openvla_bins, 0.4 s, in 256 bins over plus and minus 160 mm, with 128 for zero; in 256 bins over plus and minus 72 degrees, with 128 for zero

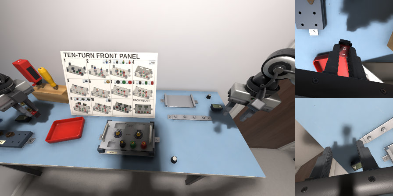R 325 63 420, 0 70 71, -90 -31 31, 47. L -479 55 462, 0 69 72, 25 -70 67, 17. Base. Head 0 46. Camera 469, 0 -70 -72

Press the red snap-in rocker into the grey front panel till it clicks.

144 100 200 128 111 111 138 177 120 97 128 173 174 0 128 128 128 128 128
